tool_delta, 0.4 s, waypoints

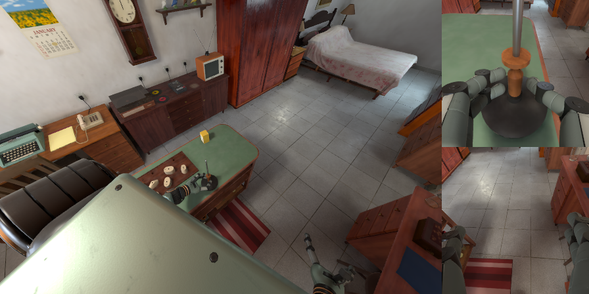R 376 663 29, 58 50 64, 73 3 -68, 126, tips 0 -75 146, 12 74 147, -12 74 147. L -93 842 411, 69 41 60, 65 2 -76, 26, tips 0 23 145, 12 -20 147, -12 -21 147. Base. Head 30 52. Camera 907, -1 78 62, 100 1 0

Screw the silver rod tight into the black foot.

R500500499500500500500 L490516468489488522514t500506501i500492500m500493500 B500500500
